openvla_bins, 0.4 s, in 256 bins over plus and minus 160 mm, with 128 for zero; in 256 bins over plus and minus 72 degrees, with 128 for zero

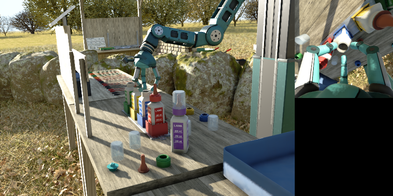R -6 -46 1223, 4 96 26, 75 -20 63, 40, tips 0 -29 152, 24 14 152, -24 14 151. Base. Camera 1250, -5 -96 -26

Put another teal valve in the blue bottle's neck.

159 111 180 128 127 127 97 128 127 128 129 128 128 127 128 129 128 128 128
